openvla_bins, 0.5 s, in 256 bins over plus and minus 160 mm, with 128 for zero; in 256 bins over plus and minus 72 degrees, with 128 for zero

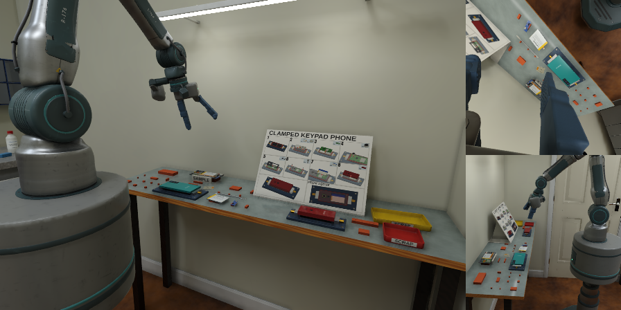R -158 -110 972, 19 90 40, -98 19 4, 90. Base. Camera 405, 1 -98 -22

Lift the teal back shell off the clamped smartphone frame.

105 130 141 118 94 125 255 128 128 128
